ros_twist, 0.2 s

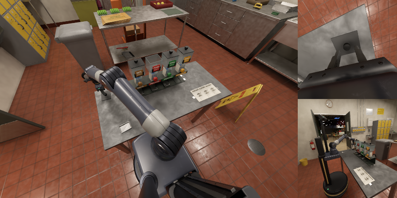R 655 271 68, 0 0 -100, 100 -10 1, 46. Base. Head -24 56. Camera 7 126 751, 51 -22 -83, -40 -92 0

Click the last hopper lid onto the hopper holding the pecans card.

twist: {linear: {x: -0.002, y: 0.002, z: -0.046}, angular: {x: 0.00, y: 0.00, z: 0.00}}
gripper: {position: 0.046}
cmd_vel: {linear: {x: 0.000, y: 0.000}, angular: {z: 0.00}}
head: {pan: 0.00, tilt: 0.00}
